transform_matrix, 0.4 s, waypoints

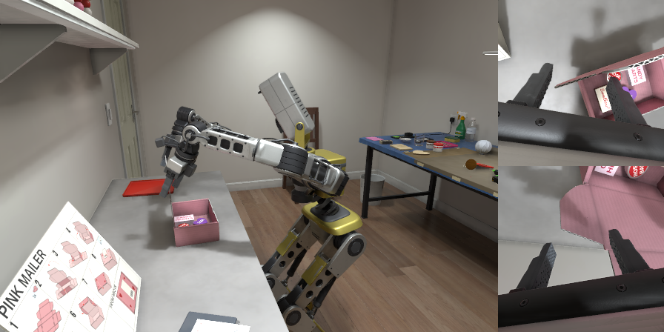R 554 -146 1020, 44 19 -88, -38 93 2, 70. L 593 117 1019, 38 -30 -87, -61 -80 1, 70. Base. Camera 728 1129 1390, -36 -89 -29, -93 38 -2
right matrix: -0.815 -0.377 0.440 0.554 -0.323 0.926 0.194 -0.146 -0.480 0.016 -0.877 1.020; gripper: 0.070
left matrix: 0.699 -0.606 0.379 0.593 -0.525 -0.795 -0.303 0.117 0.485 0.013 -0.874 1.019; gripper: 0.070
base: 0.000 0.000 0.000

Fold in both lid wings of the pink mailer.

right matrix: -0.805 -0.389 0.448 0.557 -0.335 0.921 0.196 -0.136 -0.489 0.008 -0.872 0.992
left matrix: 0.695 -0.607 0.385 0.590 -0.528 -0.795 -0.300 0.122 0.488 0.005 -0.873 0.991
